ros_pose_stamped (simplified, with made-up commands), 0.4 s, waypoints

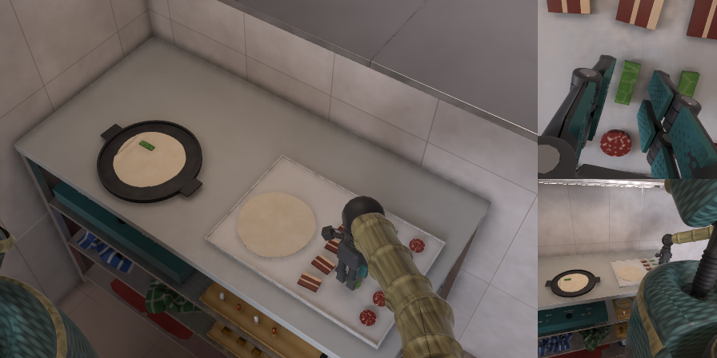R 701 -339 46, -1 0 -100, 99 -17 -1, 33. Camera -17 -600 1340, 51 35 -78, 55 -83 -1
pose: {position: {x: 0.7011, y: -0.3391, z: 0.0457}, orientation: {x: -0.763, y: -0.646, z: 0.001, w: 0.003}}
gripper: {position: 0.0329}

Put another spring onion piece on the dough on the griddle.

pose: {position: {x: 0.7016, y: -0.3388, z: 0.0289}, orientation: {x: -0.752, y: -0.660, z: 0.001, w: 0.004}}
